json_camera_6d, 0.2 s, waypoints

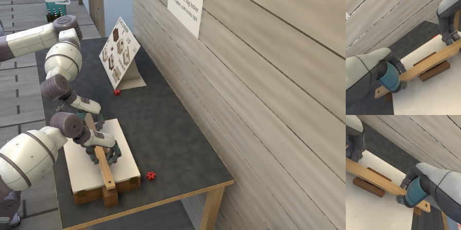R -270 174 1251, -9 78 62, 93 -16 34, 26, tips 27 32 153, 30 78 154, 6 80 153. L -350 56 1393, -7 77 63, -93 19 -33, 26, tips 15 -35 152, 29 -81 154, 6 -81 155. Base. Camera 1050, 7 -78 -62
{"right": {"position": [-0.270, 0.174, 1.251], "rotation": [-0.363, -0.602, 0.712, 0.928, -0.160, 0.337], "gripper": 0.026, "thumb": [0.027, 0.032, 0.153], "index": [0.030, 0.078, 0.154], "middle": [0.006, 0.080, 0.153]}, "left": {"position": [-0.350, 0.056, 1.393], "rotation": [0.370, 0.608, -0.703, -0.927, 0.188, -0.325], "gripper": 0.026, "thumb": [0.015, -0.035, 0.152], "index": [0.029, -0.081, 0.154], "middle": [0.006, -0.081, 0.155]}, "base": [0.000, 0.000, 0.000]}

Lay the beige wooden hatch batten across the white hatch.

{"right": {"position": [-0.272, 0.177, 1.255], "rotation": [-0.360, -0.605, 0.710, 0.929, -0.159, 0.336], "gripper": 0.011, "thumb": [0.031, 0.062, 0.143], "index": [0.029, 0.059, 0.147], "middle": [0.007, 0.073, 0.151]}, "left": {"position": [-0.352, 0.061, 1.396], "rotation": [0.366, 0.609, -0.703, -0.928, 0.185, -0.323], "gripper": 0.011, "thumb": [0.020, -0.064, 0.143], "index": [0.030, -0.064, 0.148], "middle": [0.006, -0.069, 0.151]}, "base": [0.000, 0.000, 0.000]}
